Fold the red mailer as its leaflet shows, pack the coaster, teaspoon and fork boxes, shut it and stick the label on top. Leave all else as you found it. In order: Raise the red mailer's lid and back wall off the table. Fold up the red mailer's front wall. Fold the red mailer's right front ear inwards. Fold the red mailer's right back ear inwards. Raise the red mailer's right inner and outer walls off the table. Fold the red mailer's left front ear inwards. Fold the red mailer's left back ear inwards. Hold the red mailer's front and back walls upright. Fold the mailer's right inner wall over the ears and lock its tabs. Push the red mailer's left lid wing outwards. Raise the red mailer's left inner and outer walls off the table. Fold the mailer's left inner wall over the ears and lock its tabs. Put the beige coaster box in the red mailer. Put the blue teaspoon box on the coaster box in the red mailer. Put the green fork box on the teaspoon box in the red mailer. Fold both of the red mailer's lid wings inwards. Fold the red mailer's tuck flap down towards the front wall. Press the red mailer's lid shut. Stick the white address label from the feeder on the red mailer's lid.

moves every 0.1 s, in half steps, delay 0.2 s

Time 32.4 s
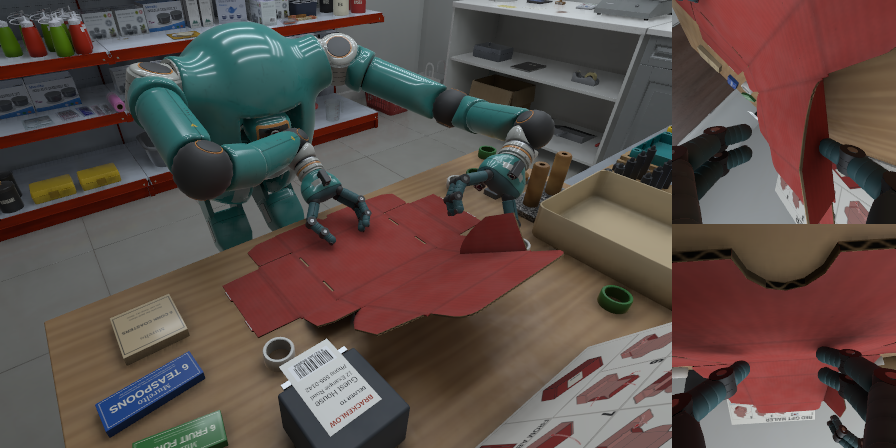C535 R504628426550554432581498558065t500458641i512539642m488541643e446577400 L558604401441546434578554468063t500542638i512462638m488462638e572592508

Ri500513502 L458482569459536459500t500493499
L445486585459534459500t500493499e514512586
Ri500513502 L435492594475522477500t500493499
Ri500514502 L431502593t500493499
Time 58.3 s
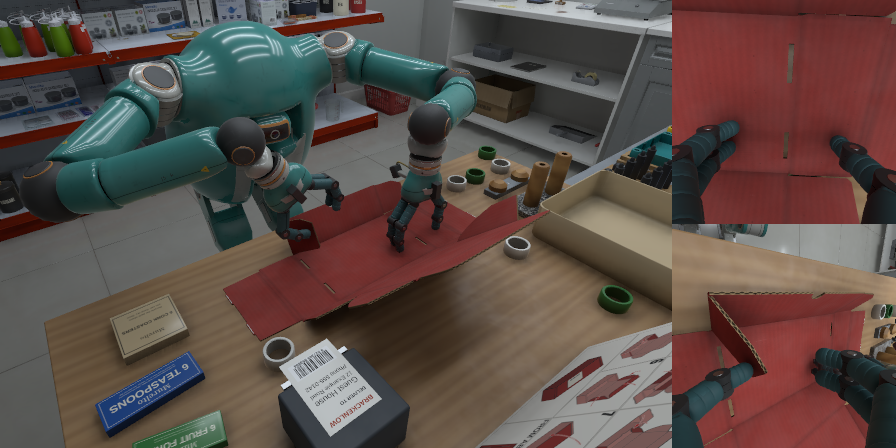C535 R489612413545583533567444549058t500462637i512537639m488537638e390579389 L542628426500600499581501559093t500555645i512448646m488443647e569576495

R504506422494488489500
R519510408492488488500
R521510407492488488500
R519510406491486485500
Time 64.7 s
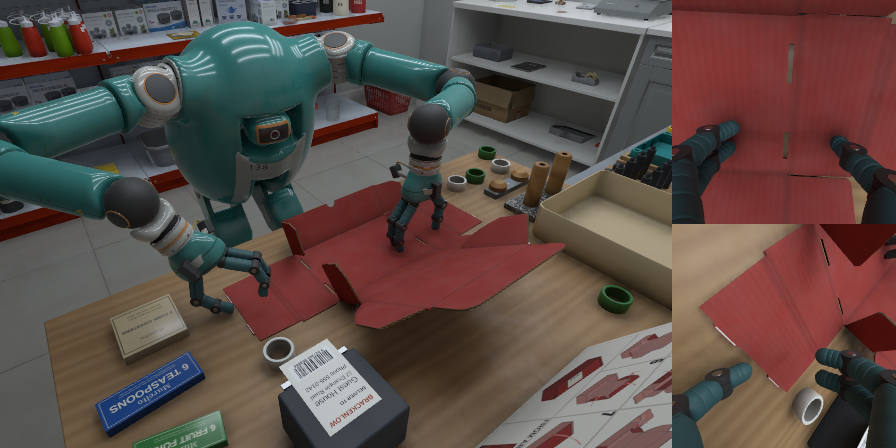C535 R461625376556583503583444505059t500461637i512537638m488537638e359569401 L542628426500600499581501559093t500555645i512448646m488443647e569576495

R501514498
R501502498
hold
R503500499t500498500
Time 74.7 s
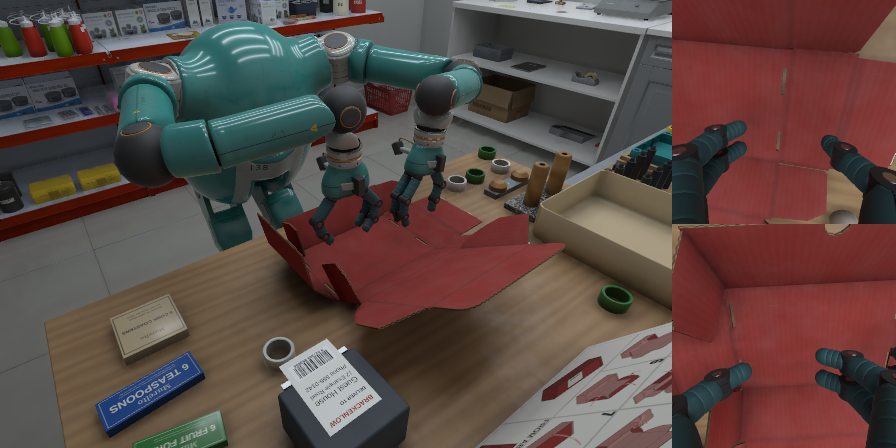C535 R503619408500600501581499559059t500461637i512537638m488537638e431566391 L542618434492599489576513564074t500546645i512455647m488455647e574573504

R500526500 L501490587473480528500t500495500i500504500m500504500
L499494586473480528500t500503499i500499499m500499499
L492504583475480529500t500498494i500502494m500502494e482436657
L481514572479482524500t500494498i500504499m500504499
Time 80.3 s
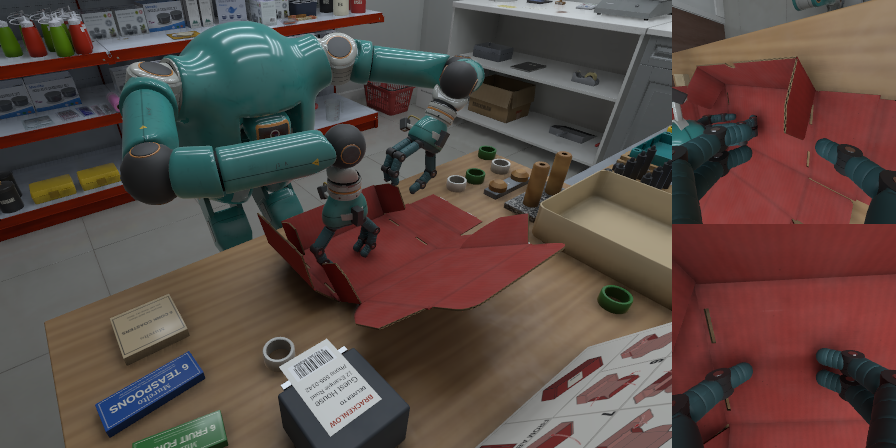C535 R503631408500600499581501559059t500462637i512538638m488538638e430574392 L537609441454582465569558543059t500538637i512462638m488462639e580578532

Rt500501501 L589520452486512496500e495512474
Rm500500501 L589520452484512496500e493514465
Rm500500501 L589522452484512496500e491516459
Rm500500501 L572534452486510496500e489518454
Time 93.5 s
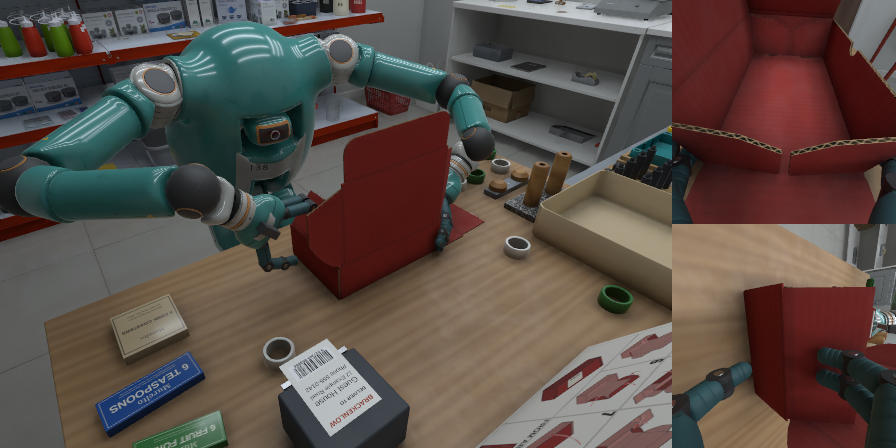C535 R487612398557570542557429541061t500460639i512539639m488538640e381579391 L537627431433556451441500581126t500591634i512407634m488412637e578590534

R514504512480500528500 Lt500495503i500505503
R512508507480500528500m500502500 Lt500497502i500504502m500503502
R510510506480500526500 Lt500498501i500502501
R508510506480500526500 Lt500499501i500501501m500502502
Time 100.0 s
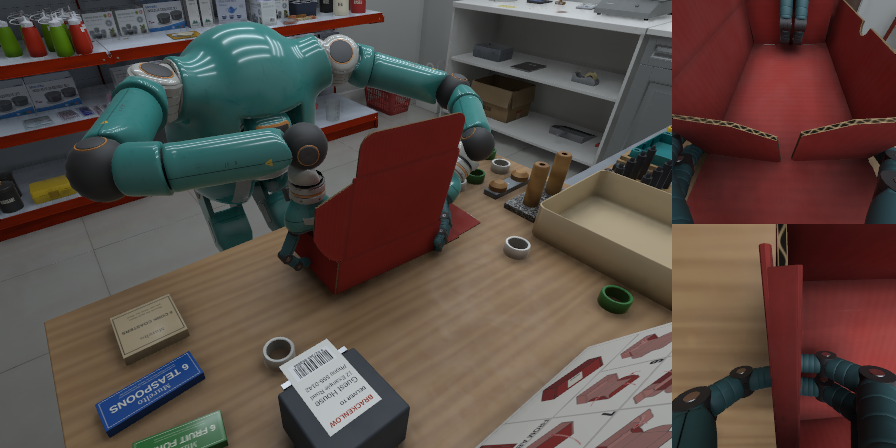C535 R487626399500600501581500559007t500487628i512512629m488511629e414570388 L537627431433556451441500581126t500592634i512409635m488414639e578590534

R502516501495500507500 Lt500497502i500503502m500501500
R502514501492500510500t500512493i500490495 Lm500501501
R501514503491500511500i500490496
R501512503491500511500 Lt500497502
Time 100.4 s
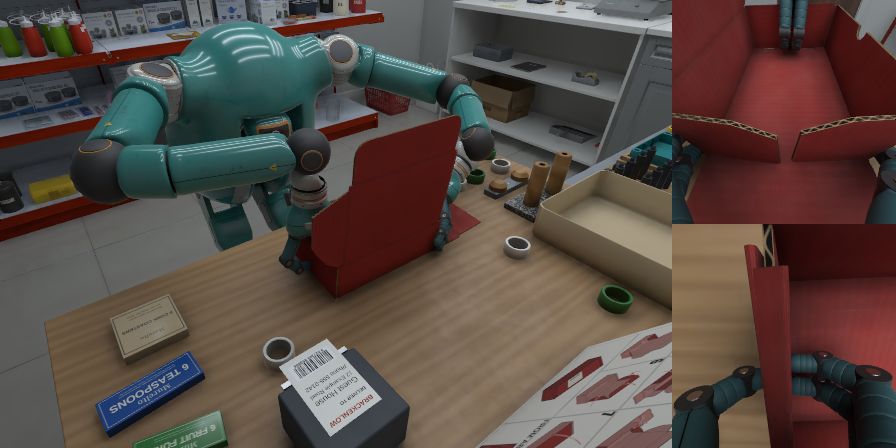C535 R487629398496600498581504559004t500489629i512510629m488510630e415571388 L536627431433556451441500581126t500592634i512409635m488413638e578590534

R502512501491500511500m500493497
R502510501494500508500 Lt500498502
Lt500498501
Lt500499501i500502502m500500499
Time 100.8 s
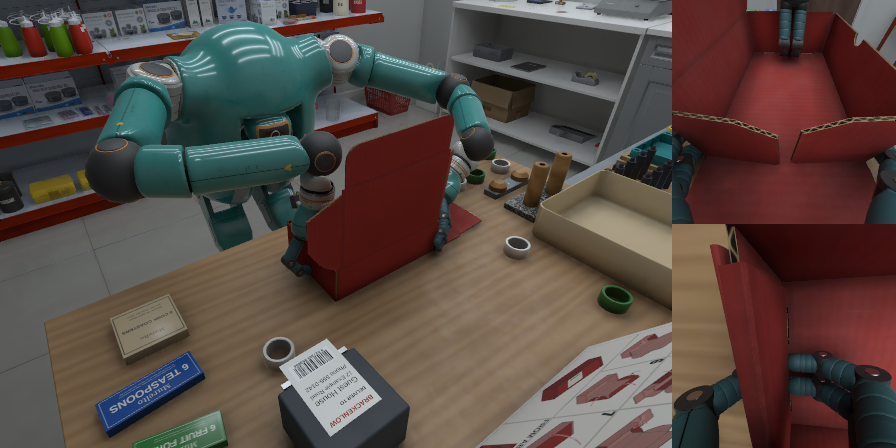C535 R487631399489599492580514558005t500488630i512510630m488510630e420571389 L536627431433556451441501581126t500592635i512409635m488413639e578590534

R500504500499498502500
hold
Li500502501m500499500
Rt500514491m500493498 L496500498
L495500496
Lt500496502i500504502m500502501
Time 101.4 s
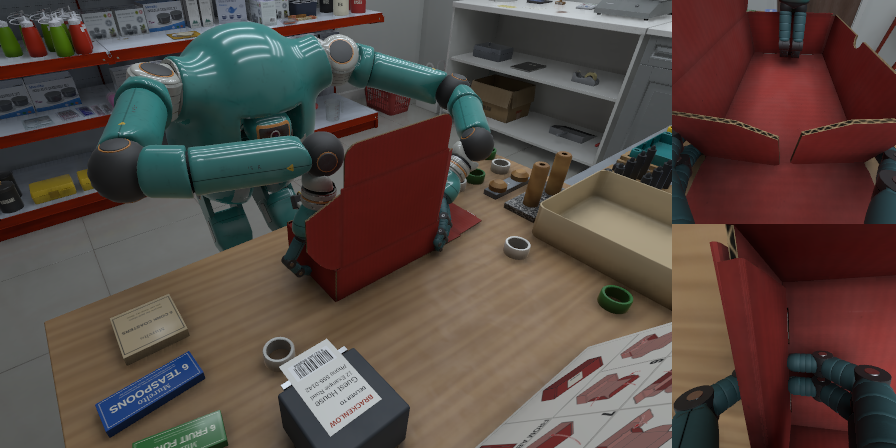C535 R487631399488599491580515558005t500488630i512510630m488510630e420571389 L536627431433556451441501581126t500592635i512409636m488412638e578590534

L497500497t500491505i500508505m500506503
Lt500487507i500511506m500509505
Li500511506
Lm500508504
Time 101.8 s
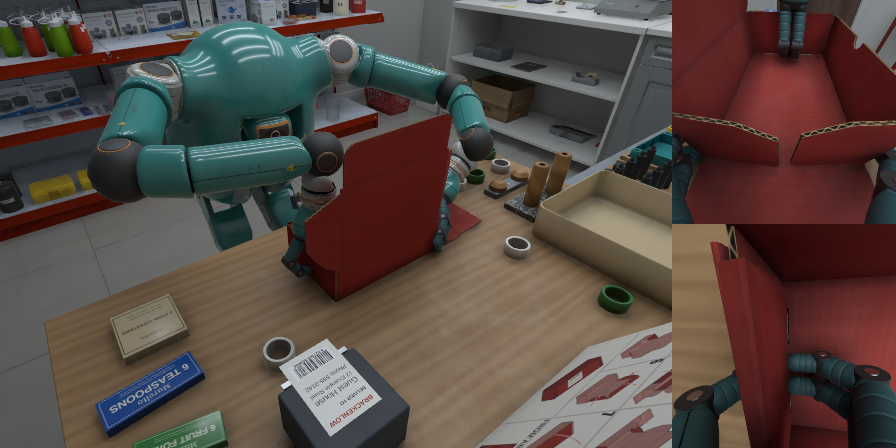C535 R487631398488599491580515558005t500488630i512510630m488510630e420571389 L536627431433556451441501581126t500591635i512410636m488413638e578590534

R501504503
hold
hold
R501506503t500513490i500491494m500495498
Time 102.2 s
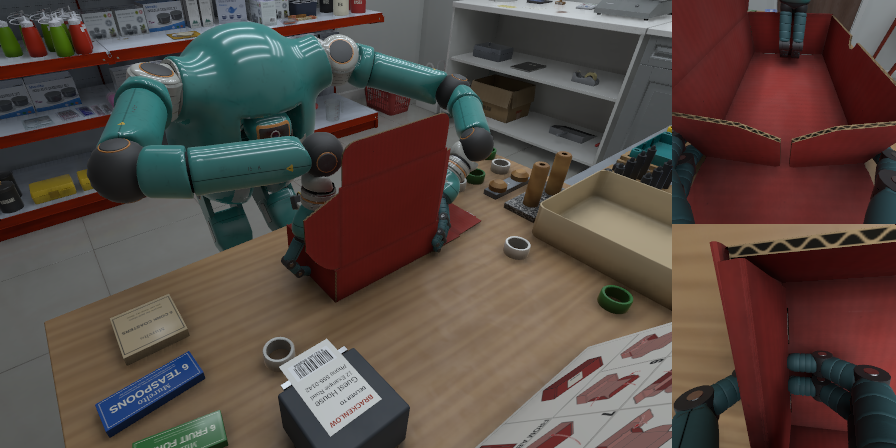C535 R487631398488599491580515558005t500488630i512510630m488510630e420571389 L536627431433556451441501581126t500589636i512412637m488415639e578590534

R501510503t500512491i500492495m500496499
R501514503t500511492
R501518503t500511493i500493496m500497500
R501518503t500510494
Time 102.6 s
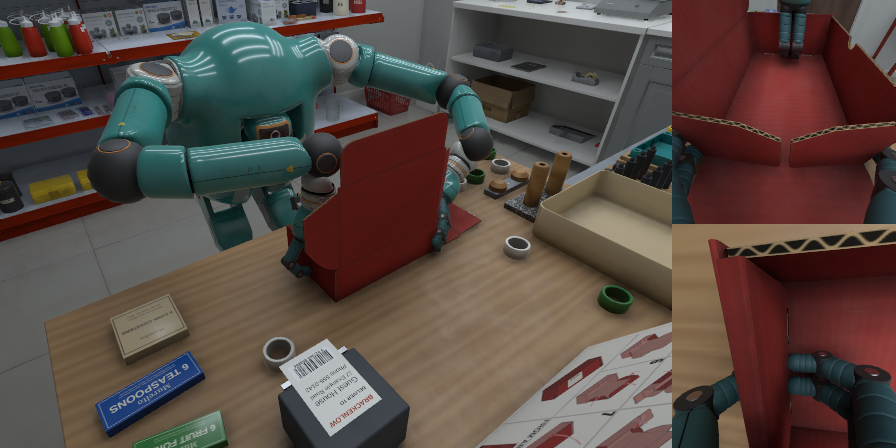C535 R487632398488599491580515558005t500488629i512510630m488510630e420571389 L536627431433556451441501581126t500589636i512412637m488415639e578590534

R502518501i500494497m500498500 Lt500491505m500509504
Ri500494498
hold
Rt500509496
hold
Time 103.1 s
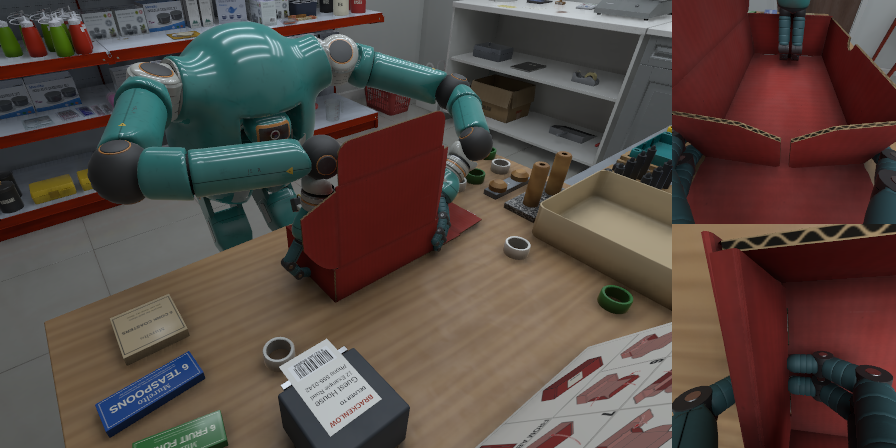C535 R487632398488599491580515558005t500487628i512510628m488510630e420572389 L536627431434556450441502581126t500589636i512412637m488415639e578590534

hold
R502516501
L498500499
L500500500t500492504
L502502501t500495503i500506503m500507503
Ri500495499 Lt500498501i500502501m500502501
L504500502t500501499i500499499m500499499
L506500502t500502498i500498498m500498498
Rm500497499 L507500503504500500500t500501500i500499500m500499500
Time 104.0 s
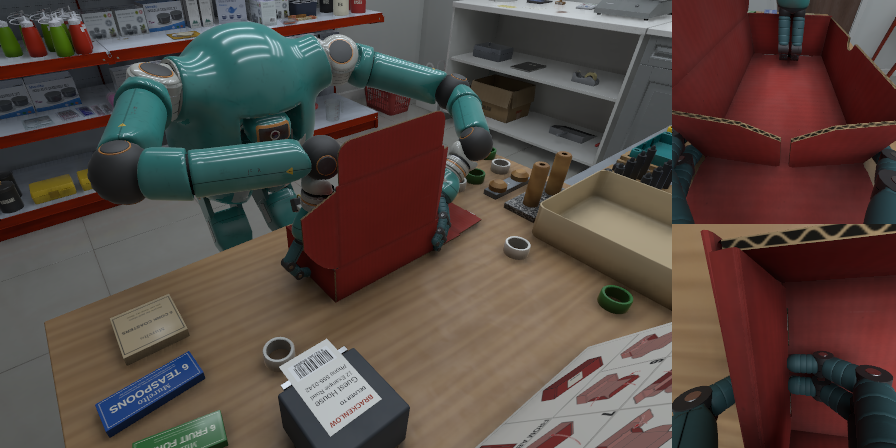C535 R487632398488599491580515558005t500487628i512510629m488510630e420572389 L536627431433556450441502581126t500589636i512411636m488414639e578590534

Ri500495499 L509500504503500497500t500502499i500498499m500498499
L513500505504500495500t500505496i500494497m500492496
L524498514509500489500t500510491i500489494m500486492
L535492525513500479500t500509492i500490494m500488492
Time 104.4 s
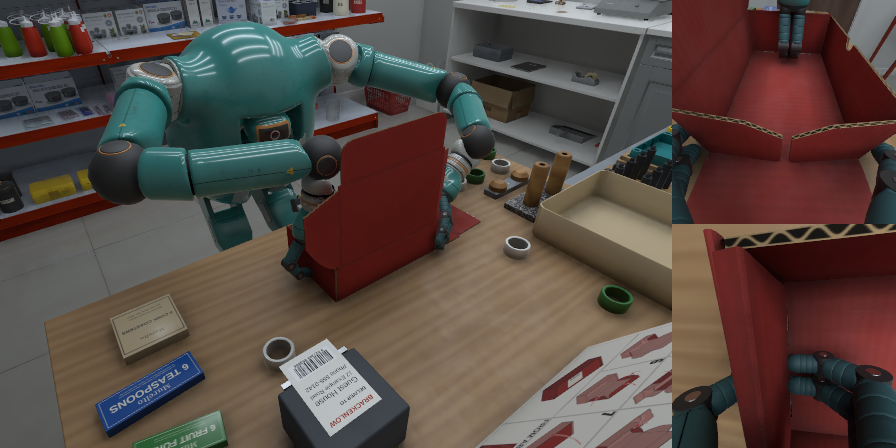C535 R487633398488599491580515558005t500488628i512510629m488510630e420572389 L537627432434558452441500581126t500592635i512409635m488412637e578589535

L536472534508508471500
L531450541500518468500m500497498
L523436540491526468500
L511436535487528473500t500501499e503448523
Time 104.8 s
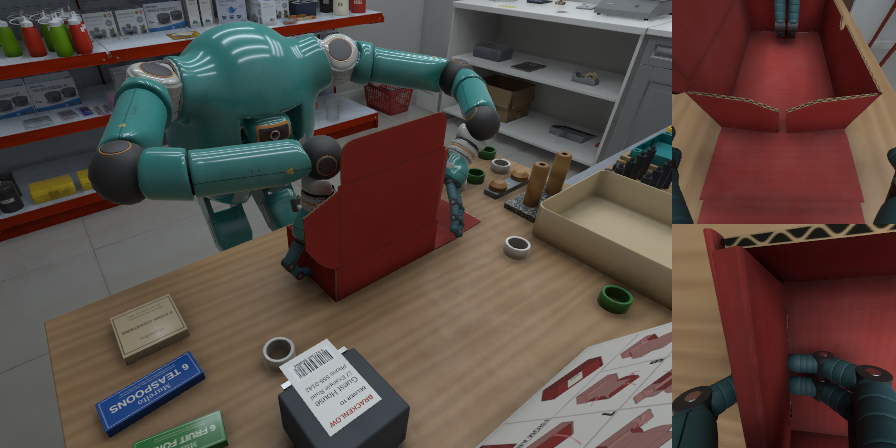C535 R487633398488599491580515558005t500488628i512510629m488510630e420572389 L544622439443571458445506583126t500601626i512398629m488399630e580582537

L504460521491520485500m500501500
L501486507
L503500499
hold
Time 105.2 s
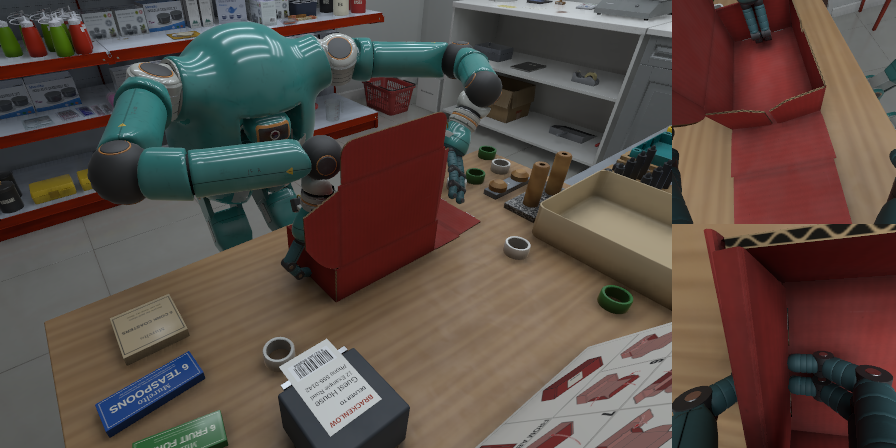C535 R487633398488599491580515558005t500488628i512510629m488510630e420572389 L546612445449577461461519590126t500602626i512398629m488398629e581571542

hold
hold
L503502497
hold
Rt500508497m500496498
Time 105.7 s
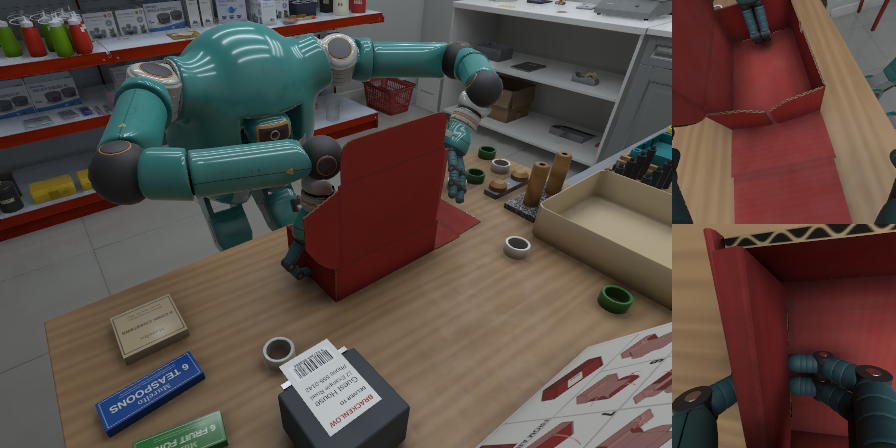C535 R487633398488599491580515558005t500488628i512510629m488510630e420572389 L546612445448576461461519590126t500602625i512398629m488399629e581572542

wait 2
Lt500499501i500501500m500500501
Lt500493507i500507506m500507506
Lt500483514i500517512m500517512
Lt500476517i500522515m500524515
Lt500480513i500521512m500521511
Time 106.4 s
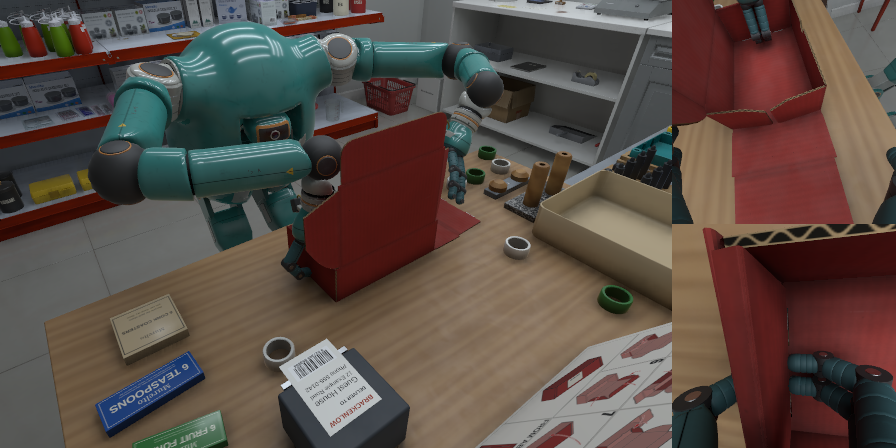C535 R487633398488599491580515558005t500488627i512510629m488510630e420572389 L547612445448576461461519590126t500598629i512402632m488402632e581572542

Lm500513507
Lt500495503i500509504
hold
Li500501501
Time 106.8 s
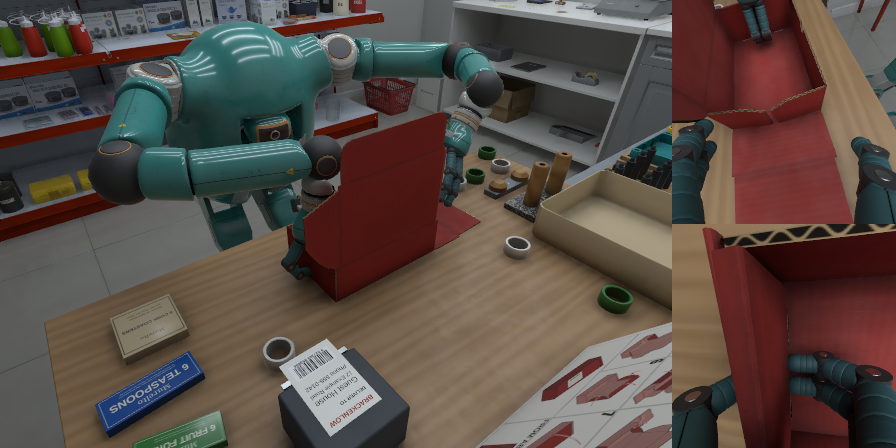C535 R487633398488599491580515558005t500488627i512510629m488510630e420572389 L547612445448576461461519590126t500576645i512424646m488424646e581572542

hold
R494510498
R484504491
R476502486 L501500498
R475502483t500506498i500493497m500494497
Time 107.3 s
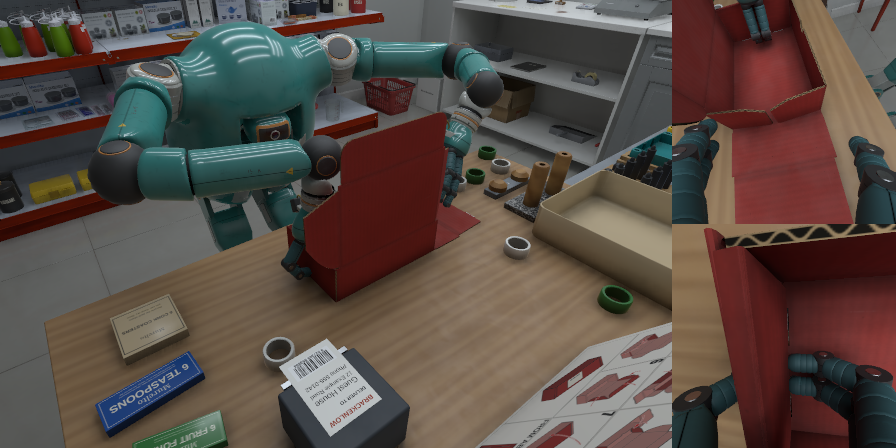C535 R487632398489599491580514558005t500488628i512511629m488511630e420572389 L547612445448576461461519590126t500575645i512426647m488426647e581572542

R483502489
R492500494498500504500
R497500497
hold
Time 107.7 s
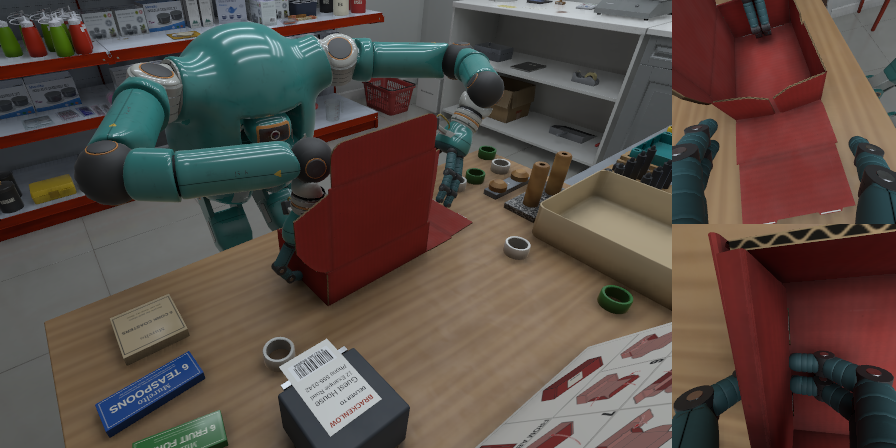C535 R483632396488599491580515559006t500489628i512511630m488512631e416571388 L547612445448576461461519590126t500575645i512426647m488426647e581572542

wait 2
R500504500
R500510500
R500516500
R500520500
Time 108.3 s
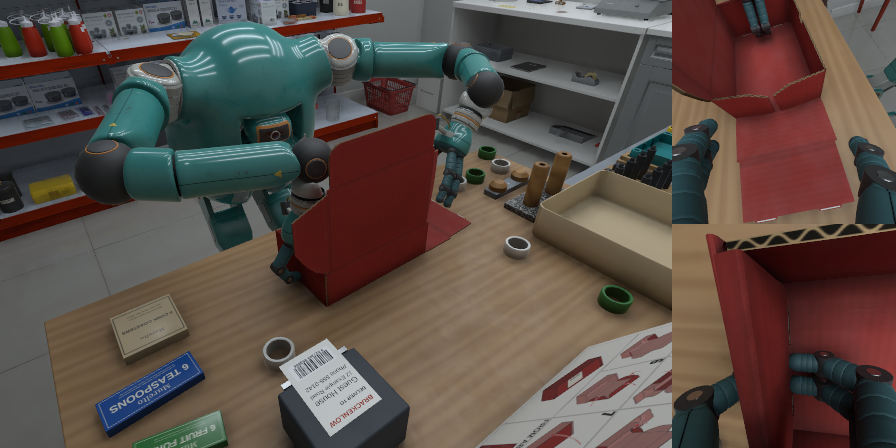C535 R482632395487599491579516559006t500488629i512511630m488511631e416571388 L547612445448576461461519590126t500575645i512426647m488426647e581572542

R500520500
R498522499
R498522499
Rt500509496m500494497
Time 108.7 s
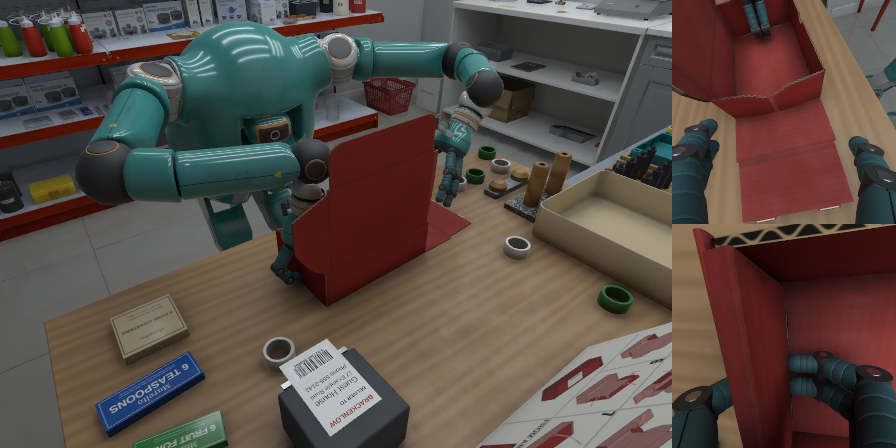C535 R482633395487599490580516559005t500488628i512510629m488510629e416572388 L547612445448576461461519590126t500575645i512426647m488426647e581572542

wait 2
L510498498487518484500t500499500i500501500m500501500
R498524499 L518496499477538467500t500495502i500504501m500504501
L522496498473546461500t500497500i500503500m500503500
L522496498473546461500t500497501i500501500m500502500
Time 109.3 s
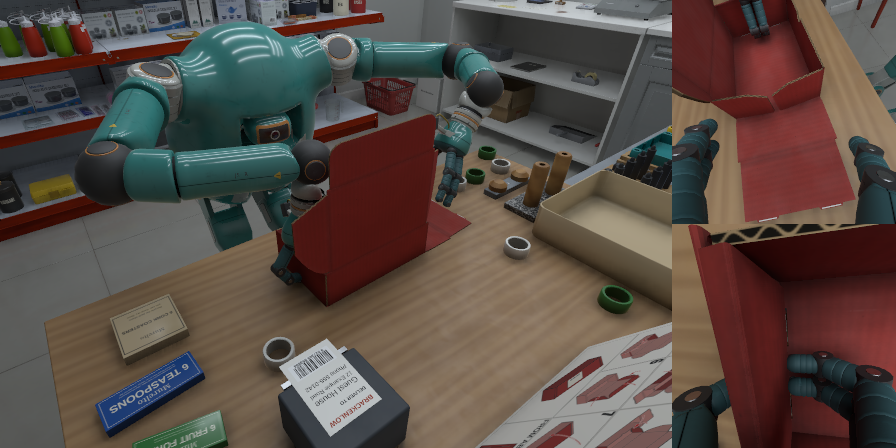C535 R482633395488599491580515559005t500488628i512510628m488510629e416572388 L547612445450577461466524591126t500575645i512426647m488426647e581572542

L522496498473546461500t500494502i500504501m500504501
R498526499 L522494498473546461500t500497499i500503499m500504499
L522496500475546461500
L523496501475546461500t500500498i500502499m500502499
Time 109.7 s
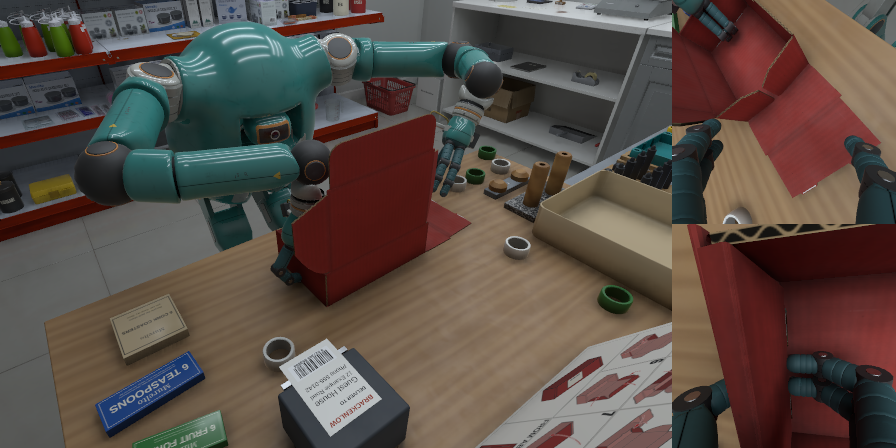C535 R483633395488599491580515559005t500488628i512510628m488510629e416572388 L552611445460583460509547588123t500570647i512430648m488430647e581571542

L524496499472546463500t500498499i500503499m500502499
L522496498472546463500t500498501i500502501m500503501e498486521
L522496500473546461500t500498500i500502500m500503500
L518496499474544463500
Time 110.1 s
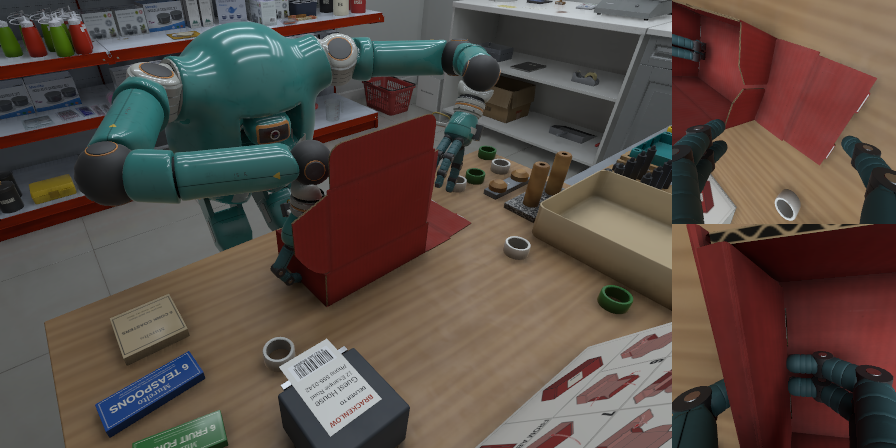C535 R483633395488599491580515559005t500487627i512510628m488510629e416572388 L557609446470584456552553567116t500567645i512434647m488435647e581570545

L507492494477538467500t500494501i500505501m500505501
L495486487481532473500t500496500i500504500m500505500
L474480479491518485500
L463476469t500495499i500502499m500503499
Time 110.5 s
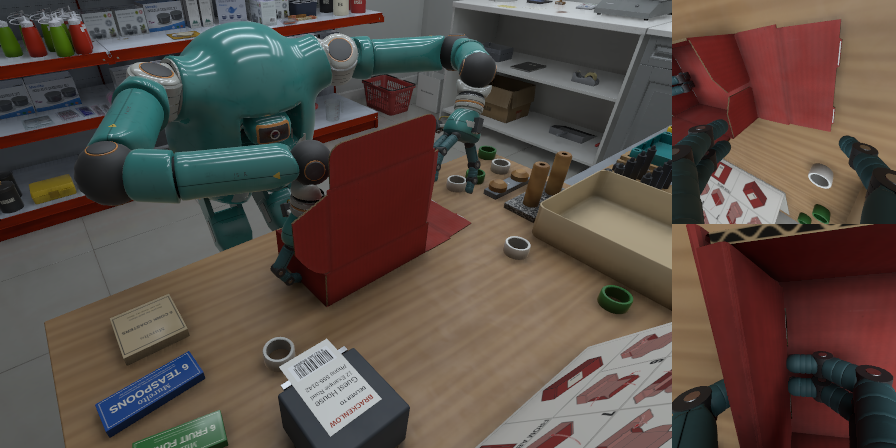C535 R483633395488599491580515559005t500487627i512510628m488510629e416572388 L560608445478582448583544535109t500564646i512437647m488438647e580568549

L474480459500500500500t500498499i500503499m500504499
L497488449t500495500i500504500m500505500
L521494439t500498500i500505500m500505500
L535500437t500494500i500505500m500506500
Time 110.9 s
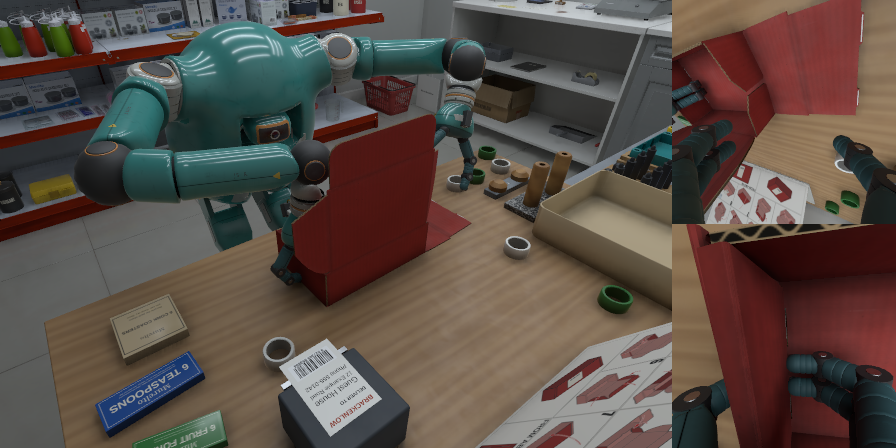C535 R483633395488599491580515559005t500487627i512510628m488510629e416572388 L555603440479582446588540526099t500558645i512441647m488444646e581570543

L539502447t500498500i500504500m500501500
L533500462t500497500i500505500m500499500
L525500476t500498500i500505500
L518500484t500497500
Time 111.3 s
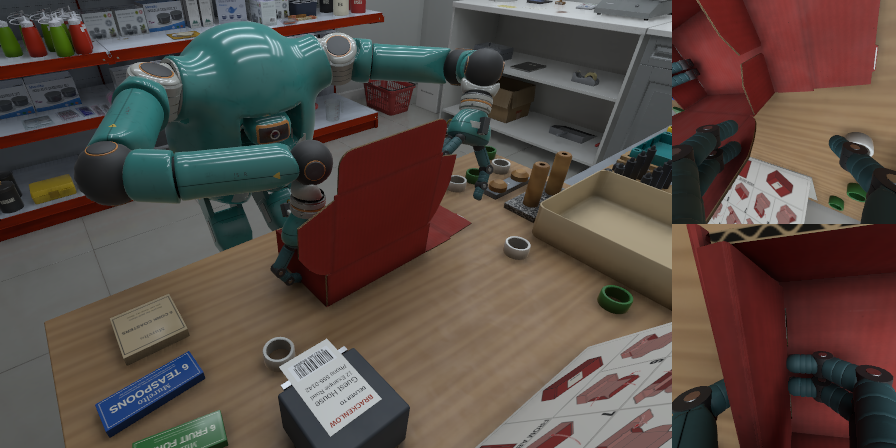C535 R483633395488599491580515559005t500487627i512510628m488510629e416572388 L560602428479582446588540526089t500554645i512447647m488449646e581573530

L509500489t500496500i500503500
Lt500501500i500501500m500502500
Lt500497500i500504500m500505500
Lt500492500i500507500m500509501
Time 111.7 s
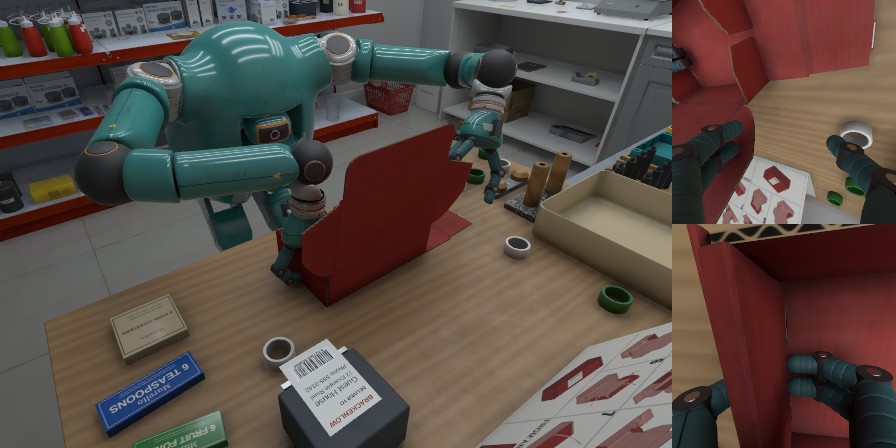C535 R483633395488599491580515559005t500487627i512510628m488510629e416572388 L564602424479582446588540526085t500551645i512452647m488447646e580574527

Lt500486500i500511500m500513501
Lt500487499m500513500
Lt500505500i500494500m500500499
Lm500496500
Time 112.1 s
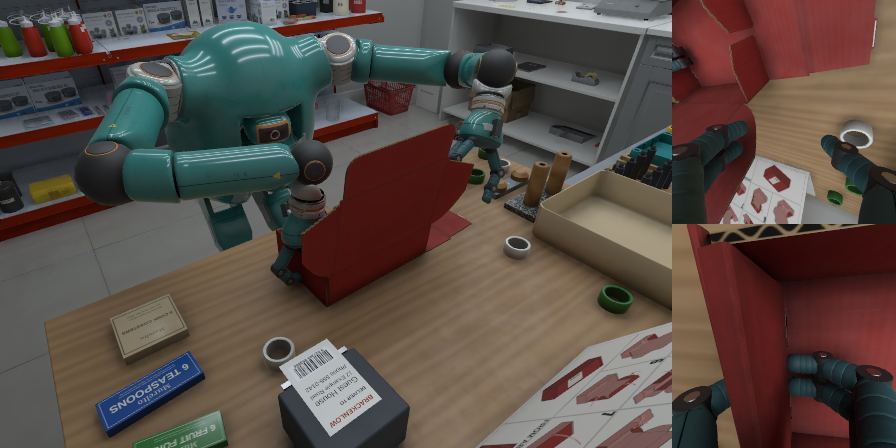C535 R483633395488599491580515559005t500487627i512510628m488510629e416572388 L564602424479581446588540526072t500544646i512458647m488452647e580574527

Li500492500m500494500
L500502500t500501500i500499500m500498500
L494494526
L487486553501498503500t500497499i500503499m500502499e506476559
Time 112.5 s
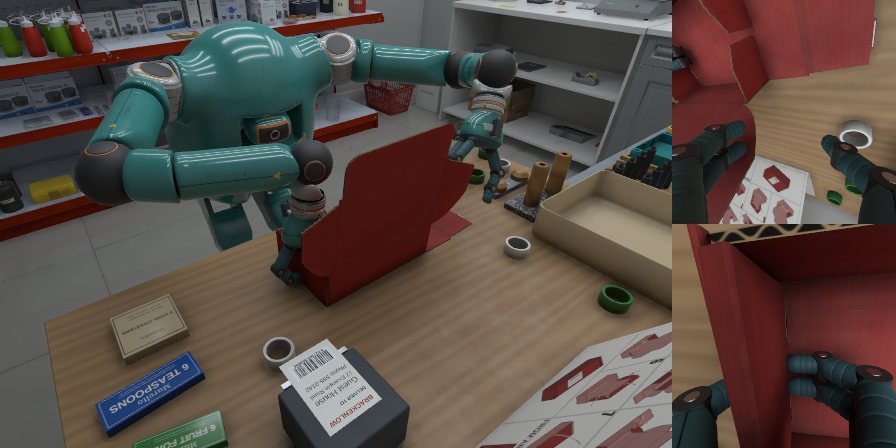C535 R483633395488599491580515559005t500487627i512510628m488510629e416572388 L564602424479581446588540526077t500548646i512454647m488453647e580574527

L484492560504484510500t500497500i500502500m500502500
L486508555509470519500t500492500i500505500m500506500
L491520544513460527500t500497497i500503497m500504497
L494526536514454530500t500498500i500503500m500504500
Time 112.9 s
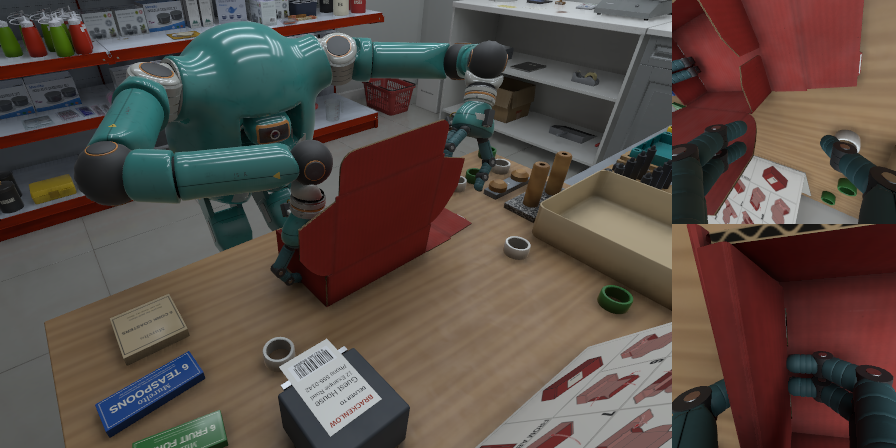C535 R483633395488599491580515559005t500487627i512510628m488510629e416572388 L561600434479581446585542531073t500545645i512456646m488454646e581570537

L496528531513452531500t500502498i500500497m500501497
L499532530513452531500t500501500i500499500m500501500
L502548531514454530500t500496499i500503499m500503499
L507566531513460525500t500498495i500503494m500503494
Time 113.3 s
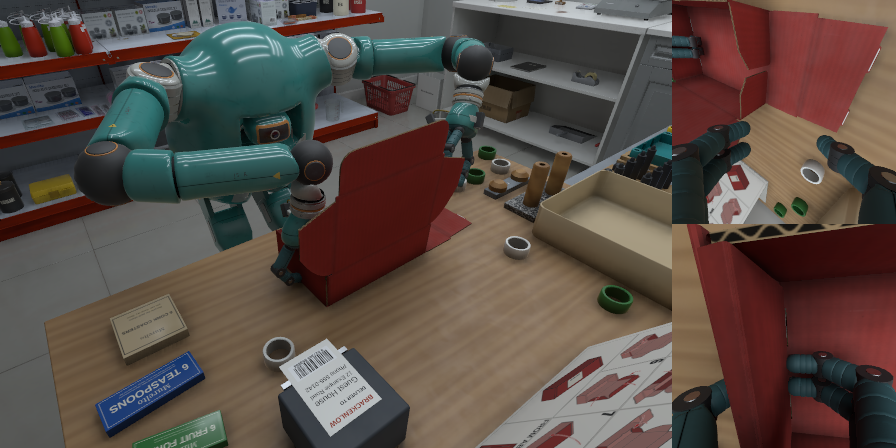C535 R483633395488599491580515559005t500487627i512510628m488510628e416572388 L559604443480582446560554560066t500542644i512459645m488459645e580568547

L510566524508474516500t500498499i500501500m500501500
L511554511t500495499i500504499m500503499
L509542504t500499496i500500497m500500497e499504508
L507532503t500499500i500502499m500501499
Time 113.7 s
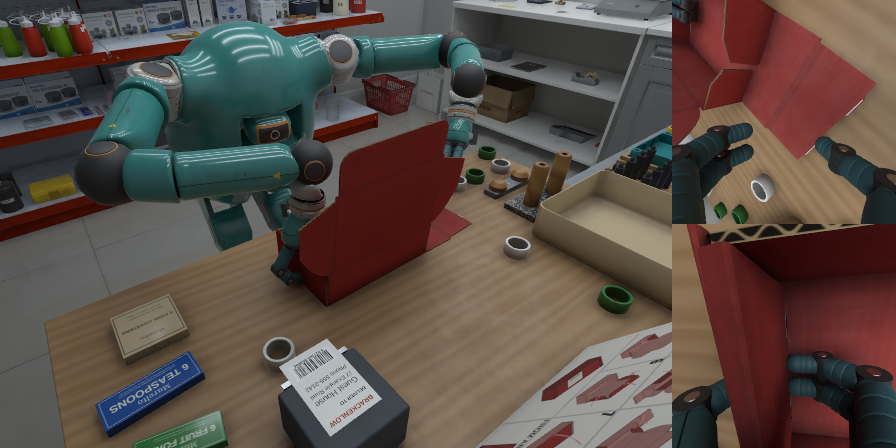C535 R483633395488599491580515559005t500487627i512510628m488510628e416572388 L560616449481583447530556577060t500539641i512462641m488462641e579568554

L506516500t500496500i500503499m500503499
Lt500502498i500499498m500499498
Lt500500499i500501499m500501499
Lt500496499i500503499m500503499
